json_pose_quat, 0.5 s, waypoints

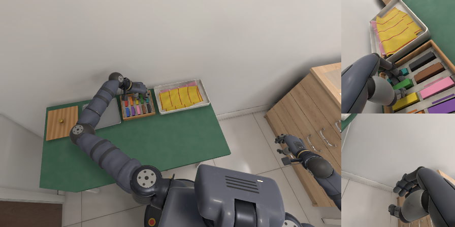R 442 -300 111, 17 4 -99, 95 25 17, 25, tips 15 27 125, 21 67 125, 4 67 125, -12 67 121, -28 69 109. L 527 454 29, 0 1 -100, -57 82 1, 10, tips 15 -34 124, 24 -58 125, 6 -59 125, -10 -43 56, -22 -41 51. Base. Camera 20 145 924, 46 11 -88, 30 -95 3
{"right": {"position": [0.442, -0.300, 0.111], "rotation": [0.054, 0.609, 0.789, 0.067], "gripper": 0.025, "thumb": [0.015, 0.027, 0.125], "index": [0.021, 0.067, 0.125], "middle": [0.004, 0.067, 0.125], "ring": [-0.012, 0.067, 0.121], "little": [-0.028, 0.069, 0.109]}, "left": {"position": [0.527, 0.454, 0.029], "rotation": [0.000, -0.298, 0.955, 0.003], "gripper": 0.010, "thumb": [0.015, -0.034, 0.124], "index": [0.024, -0.058, 0.125], "middle": [0.006, -0.059, 0.125], "ring": [-0.010, -0.043, 0.056], "little": [-0.022, -0.041, 0.051]}, "base": [0.000, 0.000, 0.000]}

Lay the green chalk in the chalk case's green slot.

{"right": {"thumb": [0.015, 0.026, 0.124]}, "left": {"position": [0.527, 0.454, 0.025], "gripper": 0.000, "thumb": [0.016, -0.045, 0.120], "index": [0.023, -0.052, 0.123], "middle": [0.006, -0.054, 0.123], "little": [-0.021, -0.041, 0.052]}}
